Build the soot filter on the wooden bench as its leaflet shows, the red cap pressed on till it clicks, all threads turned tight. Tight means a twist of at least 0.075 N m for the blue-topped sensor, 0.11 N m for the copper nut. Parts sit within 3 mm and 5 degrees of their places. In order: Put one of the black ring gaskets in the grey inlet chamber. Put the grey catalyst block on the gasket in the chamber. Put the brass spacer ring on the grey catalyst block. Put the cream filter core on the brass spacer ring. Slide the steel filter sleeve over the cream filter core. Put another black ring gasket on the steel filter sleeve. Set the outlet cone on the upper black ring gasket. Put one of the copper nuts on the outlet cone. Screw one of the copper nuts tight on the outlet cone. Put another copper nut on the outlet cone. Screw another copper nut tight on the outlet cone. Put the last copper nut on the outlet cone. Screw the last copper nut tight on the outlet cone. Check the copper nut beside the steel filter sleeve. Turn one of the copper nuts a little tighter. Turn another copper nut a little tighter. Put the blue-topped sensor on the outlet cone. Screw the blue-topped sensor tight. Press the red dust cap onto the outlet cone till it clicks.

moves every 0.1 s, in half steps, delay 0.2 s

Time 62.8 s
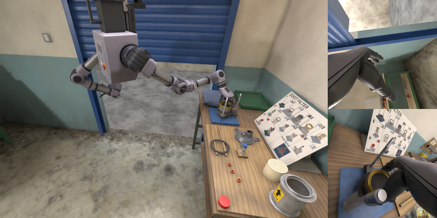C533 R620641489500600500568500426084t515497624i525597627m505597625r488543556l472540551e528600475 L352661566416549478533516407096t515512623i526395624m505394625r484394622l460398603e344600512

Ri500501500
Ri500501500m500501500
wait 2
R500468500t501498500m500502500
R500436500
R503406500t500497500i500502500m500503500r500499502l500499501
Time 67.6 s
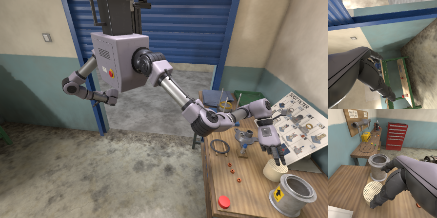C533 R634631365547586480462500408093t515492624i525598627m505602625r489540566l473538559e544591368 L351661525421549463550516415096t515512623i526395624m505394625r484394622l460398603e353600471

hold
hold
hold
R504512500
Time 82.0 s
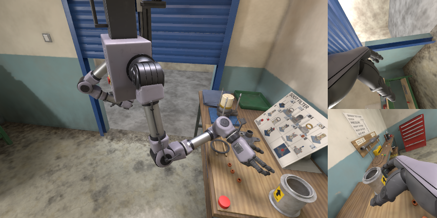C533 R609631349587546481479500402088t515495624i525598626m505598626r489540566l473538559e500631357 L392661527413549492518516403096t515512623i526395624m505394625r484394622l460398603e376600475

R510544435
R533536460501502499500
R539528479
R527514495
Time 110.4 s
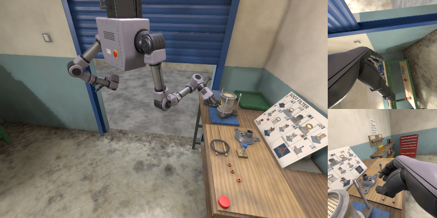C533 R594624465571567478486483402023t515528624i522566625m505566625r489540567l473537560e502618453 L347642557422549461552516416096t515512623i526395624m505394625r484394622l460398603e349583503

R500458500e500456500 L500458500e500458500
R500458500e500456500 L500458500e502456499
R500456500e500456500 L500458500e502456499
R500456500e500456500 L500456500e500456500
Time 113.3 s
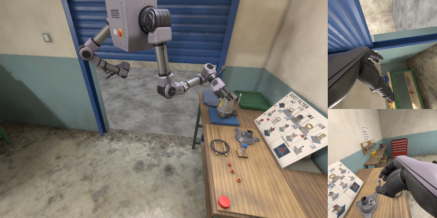C533 R600603444565569467471483406023t515528624i522566625m505566625r489540567l473537560e508593446 L372620575417549474538516409096t515512623i526395624m505394625r484394622l460398603e367559521

R470566421512496535500
R468572415514496539500
R466574412514498539500
R465574410516498540500
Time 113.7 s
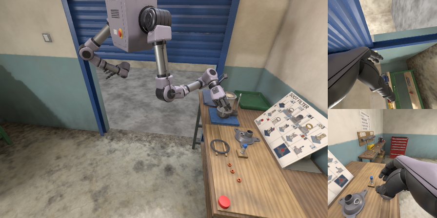C533 R594616429549584475477485404023t515528624i522566625m505566625r489540567l473537560e506590428 L372620575417549474538516409096t515512623i526395624m505394625r484394622l460398603e367559521

R467574413516496540500
R469574412516496540500
R467574413516496540500
R468574415516498540500
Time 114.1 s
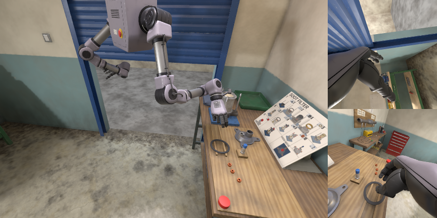C533 R587633411524596486483490402023t515528624i522566625m505566625r489540567l473537560e507580407 L372620575417549474538516409096t515512623i526395624m505394625r484394622l460398603e367559521

R471572423512498535500
R480564450509498523500
R490552478505498511500
R498530497
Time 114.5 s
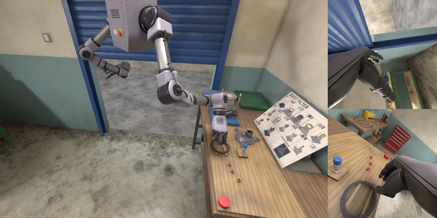C533 R581646396501600494486494401023t515528624i522566625m505566625r489540567l473537560e510574399 L372620575417549474538516409096t515512623i526395624m505394625r484394622l460398603e367559521

R500512500
hold
hold
R513516498
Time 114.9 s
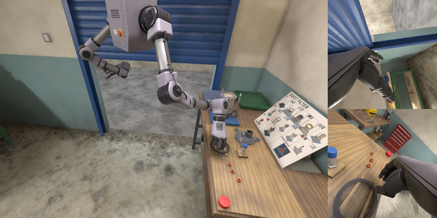C533 R580652395499600495487495401023t515528624i522566625m505566625r489540567l473537560e510575401 L372620575417549474538516409096t515512623i526395624m505394625r484394622l460398603e367559521

R527532494499500498500
R532540493
R524538493
R514534495
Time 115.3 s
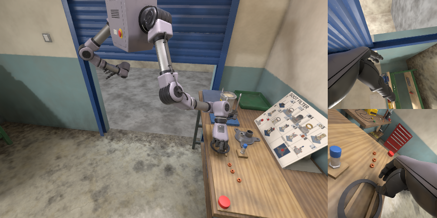C533 R583656394499600495487495401023t515528624i522566625m505566625r489540567l473537560e512578404 L372620575417549474538516409096t515512623i526395624m505394625r484394622l460398603e367559521

R506530498
R500518500
hold
hold
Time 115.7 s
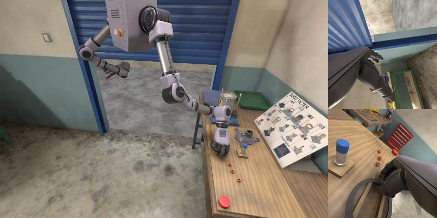C533 R586663394499600495487495401023t515528624i522566625m505566625r489540567l473537560e515581411 L372620575417549474538516409096t515512623i526395624m505394625r484394622l460398603e367559521

Rt500502500m500499500
Rt500505500i500497500m500495500
Rt500505500
Rt500505500i500497500m500495500
Rt500504500i500497500m500495500
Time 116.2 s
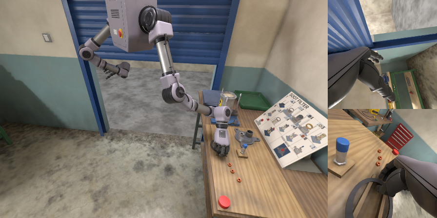C533 R586663394500600495487495401018t515531624i522564625m505563625r489540567l473537560e515581412 L372620575417549474538516409096t515512623i526395624m505394625r484394622l460398603e367559521

Rt500504500i500497500m500495500
Rt500504500i500496500m500495500
Rt500505500i500496500m500495500
Rt499500500m500500499
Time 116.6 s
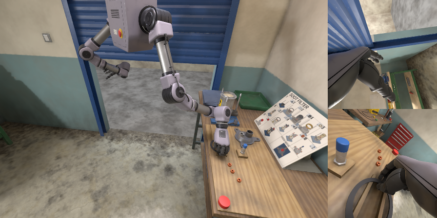C533 R586663394500600495487495401008t515536625i522560625m505557626r489540567l473537560e515581412 L372620575417549474538516409096t515512623i526395624m505394625r484394622l460398603e367559521

Ri500496500m500500499
R500502500i500496500
Rt501507498i500499499m500497499r500500499l500500499
Rt502516495i500496498m500493498r500500497l500500498
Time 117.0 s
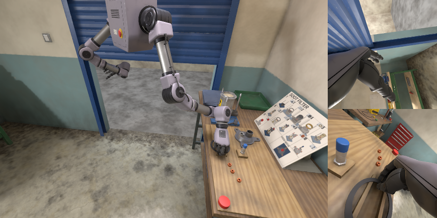C533 R586663394500600495487495401007t515535625i521557625m505557625r489540567l473537560e515581412 L372620575417549474538516409096t515512623i526395624m505394625r484394622l460398603e367559521

R500500500t503524491i499492497m500490496l500500497
Rt503524490i499490496m500489494r500500497
Rt501515495i499492497m500492496r500500497l500500497
Rr500500497
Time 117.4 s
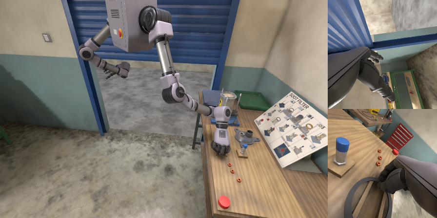C533 R586663394500600495487495401003t515539624i521558625m505556625r489540564l473538558e515581412 L372620575417549474538516409096t515512623i526395624m505394625r484394622l460398603e367559521

Rr500500497l500500498
Rr500500497l500500498
R500494500
R500470500r500501497l500501498
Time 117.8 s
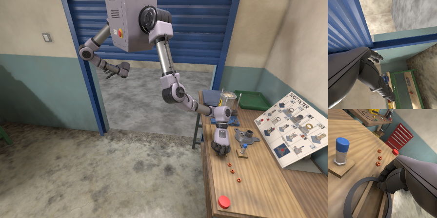C533 R586663394500600495487495401003t515538624i521557625m505556625r489540560l473538555e515581412 L372620575417549474538516409096t515512623i526395624m505394625r484394622l460398603e367559521

R500440500
R502414499t502517494l500501498
R502400503t502519493i499491497m500491496r500501499
R506398515500496500500t502521491i499490496m500490495r500502499l500501499
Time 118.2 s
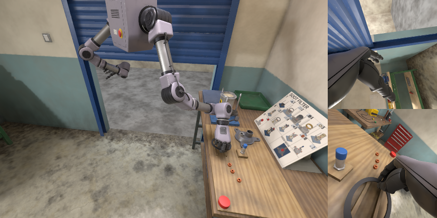C533 R586652394500600494487494401003t515538624i521557625m505556625r488541557l473539552e514577404 L372620575417549474538516409096t515512623i526395624m505394625r484394622l460398603e367559521

R512402531498486501500t502522491l500501499
R522418553498464501500l500501499
R528432573498444501500m500489494
R534444588497434499500
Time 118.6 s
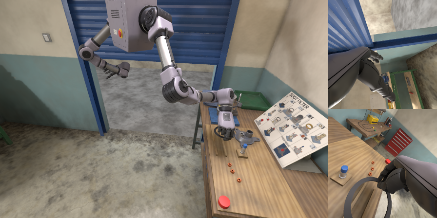C533 R588633399501600493499493400003t515539624i521557625m505556625r488543556l472540551e516568393 L372620575417549474538516409096t515512623i526395624m505394625r484394622l460398603e367559521

R537450596497432499500
R538452598496432498500
R540452597498430497500
R540454597498432497500
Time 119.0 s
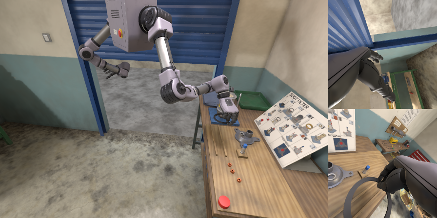C533 R595622418505600492545491411003t515538624i521557625m505555625r488543556l472540551e513574399 L372620575417549474538516409096t515512623i526395624m505394625r484394622l460398603e367559521

R542456600498430497500
R540462601498430497500
R538468598498432497500
R538472598498430497500
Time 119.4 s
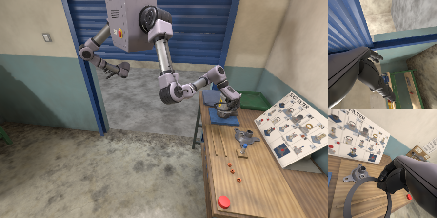C533 R604613438510599493581488442003t515538624i521557625m505555625r488543556l472540551e512580408 L372620575417549474538516409096t515512623i526395624m505394625r484394622l460398603e367559521

R538480595501432497500
R538486595502430496500
R538492595504430495500
R538496595505430497500
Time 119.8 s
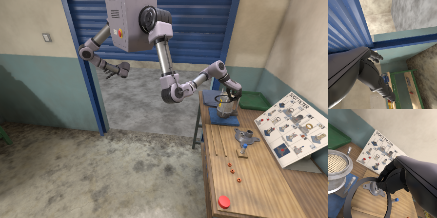C533 R611609456513599497597486481003t515538624i521557625m505555625r488543556l472540551e514583414 L372620575417549474538516409096t515512623i526395624m505394625r484394622l460398603e367559521

R541498595503430498500
R541498595502430496500
R540498597504432495500
R540498597503432498500
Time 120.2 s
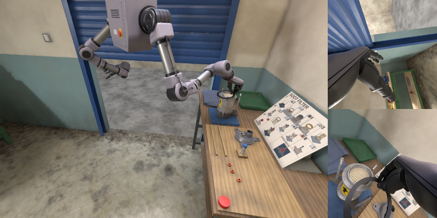C533 R620608478515599506592484535003t515538624i521557625m505555625r488543556l472540551e523585424 L372620575417549474538516409096t515512623i526395624m505394625r484394622l460398603e367559521

R539500589503436498500
R529514567503450498500
R516526540502470499500
R504522517501488502500
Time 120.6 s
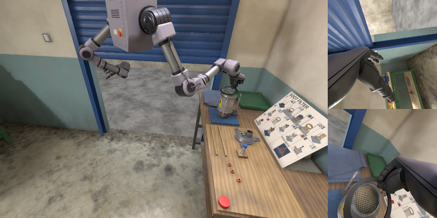C533 R627608496514598513568481571003t515538624i521557625m505555625r488543556l472540551e534583436 L372620575417549474538516409096t515512623i526395624m505394625r484394622l460398603e367559521

R502508506503496501500
hold
R499502498
hold
